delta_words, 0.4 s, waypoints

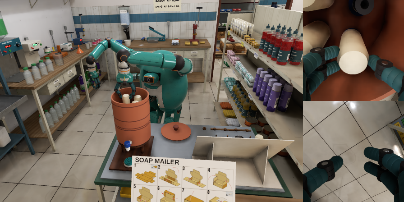R -510 686 1582, 0 100 1, 79 0 -62, 28, tips 0 -23 145, 12 22 146, -12 22 147. L -167 508 1027, -6 100 6, -100 -5 -7, 36, tips 0 28 146, 12 -26 146, -12 -25 146. Base. Camera 1666, -2 47 88, 100 4 0

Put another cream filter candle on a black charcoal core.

R right 0 open 1t500500500i500500500m500500500 L right 1 up 1 tipnear 2 cw 46 tipleft 5 close 15t500487496i500511497m500507499 B500500500
